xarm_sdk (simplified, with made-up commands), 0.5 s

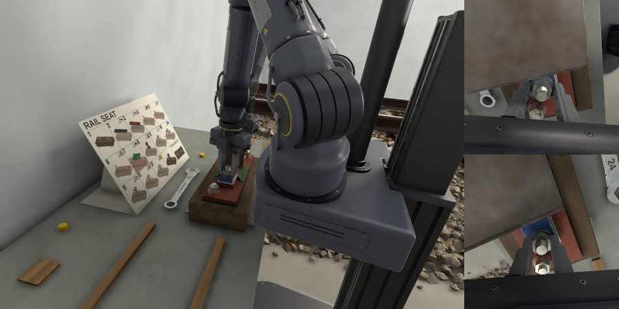R 319 -180 138, 1 0 -100, 99 -16 1, 23. L 291 -18 138, 0 0 -100, -99 16 0, 32. Base. Camera 28 649 514, 32 -85 -42, -92 -39 8
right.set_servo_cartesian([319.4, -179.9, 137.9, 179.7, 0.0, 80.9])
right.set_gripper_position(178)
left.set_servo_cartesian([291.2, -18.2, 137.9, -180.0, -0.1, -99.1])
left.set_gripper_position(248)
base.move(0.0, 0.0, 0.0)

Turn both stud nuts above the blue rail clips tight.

right.set_servo_cartesian([319.5, -179.9, 137.5, 179.6, 0.2, 129.2])
right.set_gripper_position(1)
left.set_servo_cartesian([290.6, -18.1, 137.1, -180.0, 0.0, -51.0])
left.set_gripper_position(1)
base.move(0.0, -0.1, 0.0)
